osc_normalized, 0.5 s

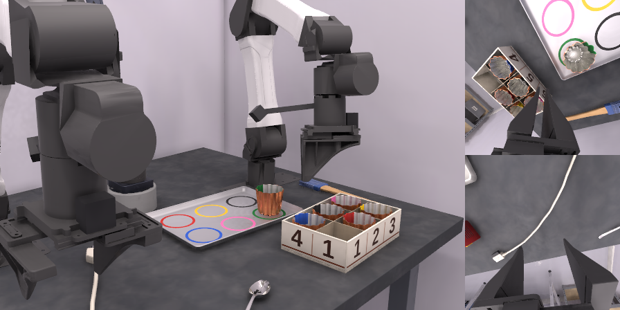R 398 -293 121, -3 -1 -100, -3 100 -1, 75. L 275 210 96, 15 -10 -98, -73 66 -17, 12. Camera 878 -463 386, -74 61 -27, 64 77 0

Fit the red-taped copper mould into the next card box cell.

[0.000, 0.000, 0.000, 0.000, 0.000, 0.000, -1.00, 0.586, 0.039, -0.056, 0.028, -0.008, 0.001, 0.69]
